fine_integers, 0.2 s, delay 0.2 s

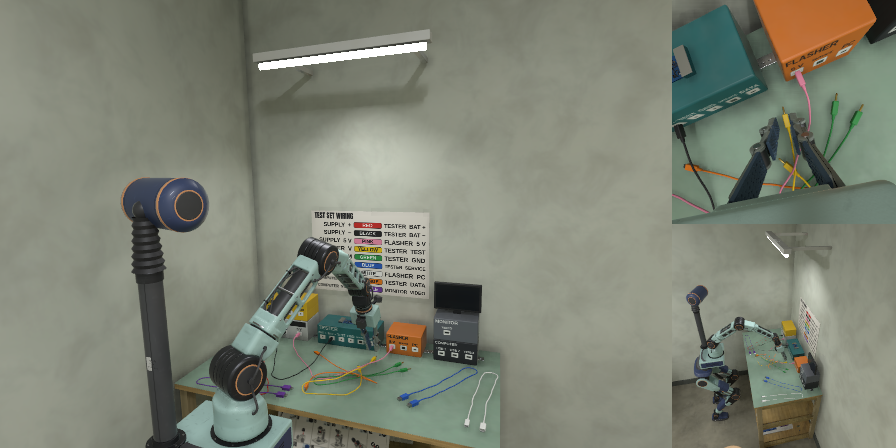R 687 -139 807, 37 -5 -93, -14 -99 0, 20. Base. Camera -755 -580 1510, 92 37 -15, 37 -93 -3
68720,-13948,80706,30541,-2190,5848,2011,0,0,0

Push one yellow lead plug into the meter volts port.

68720,-13948,80406,30513,-2195,5834,2013,0,-7,-3
